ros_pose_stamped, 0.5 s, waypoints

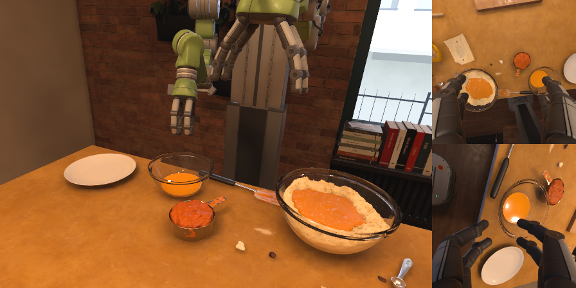R 499 -59 135, 36 13 -92, 87 32 38, 48, tips 18 -34 147, 18 31 147, -18 31 147, -18 -31 147. L 698 202 341, 11 -3 -99, -17 -99 1, 126, tips 18 74 147, 18 -74 147, -18 -74 147, -18 74 147. Camera 1163 323 417, -85 -35 -39, -40 92 4
right_pose: {position: {x: 0.4986, y: -0.0587, z: 0.1351}, orientation: {x: 0.563, y: 0.803, z: 0.158, w: 0.114}}
right_gripper: {position: 0.0481}
right_thumb: {thumb_x: 0.0184, thumb_y: -0.0335, thumb_z: 0.1466}
right_index: {index_x: 0.0184, index_y: 0.0305, index_z: 0.1467}
right_middle: {middle_x: -0.0184, middle_y: 0.0305, middle_z: 0.1467}
right_ring: {ring_x: -0.0184, ring_y: -0.0305, ring_z: 0.1467}
left_pose: {position: {x: 0.6978, y: 0.2015, z: 0.3413}, orientation: {x: 0.995, y: -0.084, z: 0.054, w: 0.009}}
left_gripper: {position: 0.1261}
left_thumb: {thumb_x: 0.0184, thumb_y: 0.0740, thumb_z: 0.1466}
left_index: {index_x: 0.0184, index_y: -0.0741, index_z: 0.1465}
left_middle: {middle_x: -0.0184, middle_y: -0.0741, middle_z: 0.1465}
left_ring: {ring_x: -0.0184, ring_y: 0.0741, ring_z: 0.1465}

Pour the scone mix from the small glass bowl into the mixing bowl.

right_pose: {position: {x: 0.4913, y: -0.0481, z: 0.1129}, orientation: {x: 0.562, y: 0.801, z: 0.168, w: 0.121}}
right_gripper: {position: 0.0501}
right_thumb: {thumb_x: 0.0184, thumb_y: -0.0334, thumb_z: 0.1466}
right_index: {index_x: 0.0184, index_y: 0.0327, index_z: 0.1472}
right_middle: {middle_x: -0.0184, middle_y: 0.0327, middle_z: 0.1472}
right_ring: {ring_x: -0.0184, ring_y: -0.0327, ring_z: 0.1472}
left_pose: {position: {x: 0.6993, y: 0.2009, z: 0.3464}, orientation: {x: 0.995, y: -0.084, z: 0.061, w: 0.009}}
